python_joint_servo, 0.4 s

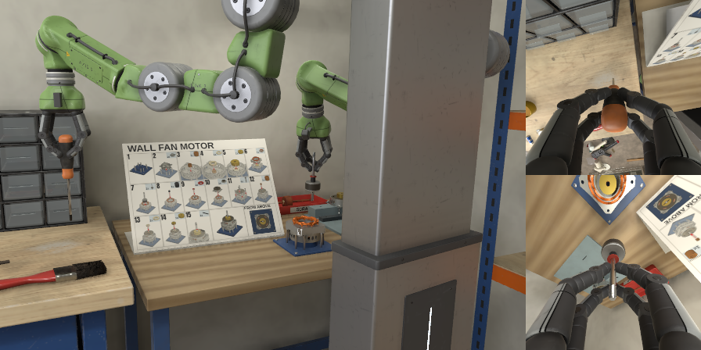R joints -18 -62 90 83 34 -134 25, 372 -170 204, 17 -22 -96, 79 62 0, 2, tips 19 -9 146, 18 9 146, -18 4 146, -18 -6 146. L joints 35 9 73 35 112 158 145, 483 473 270, 0 0 -100, -38 -93 0, 7, tips 19 13 146, 18 -11 146, -18 -10 146, -18 12 146. Torso joints 838. Base. Camera -663 665 423, 83 -53 -19, -54 -84 1
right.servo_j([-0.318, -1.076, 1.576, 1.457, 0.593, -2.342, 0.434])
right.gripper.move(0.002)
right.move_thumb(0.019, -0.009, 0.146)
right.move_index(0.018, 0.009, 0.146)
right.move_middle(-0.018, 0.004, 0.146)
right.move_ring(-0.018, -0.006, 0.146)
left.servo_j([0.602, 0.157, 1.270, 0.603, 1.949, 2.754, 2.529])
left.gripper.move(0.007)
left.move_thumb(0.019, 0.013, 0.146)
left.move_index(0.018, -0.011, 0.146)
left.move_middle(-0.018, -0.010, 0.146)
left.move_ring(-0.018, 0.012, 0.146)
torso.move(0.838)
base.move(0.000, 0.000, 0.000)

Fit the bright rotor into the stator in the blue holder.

right.servo_j([-0.678, -1.189, 1.565, 1.560, 0.684, -2.484, 0.872])
right.gripper.move(0.000)
right.move_thumb(0.019, 0.004, 0.140)
right.move_index(0.018, -0.011, 0.136)
right.move_middle(-0.018, -0.016, 0.135)
right.move_ring(-0.018, 0.013, 0.135)
left.servo_j([0.602, 0.156, 1.270, 0.604, 1.949, 2.754, 2.530])
left.gripper.move(0.000)
left.move_thumb(0.017, 0.004, 0.143)
left.move_index(0.020, 0.007, 0.137)
left.move_middle(-0.016, 0.007, 0.138)
left.move_ring(-0.017, -0.009, 0.136)
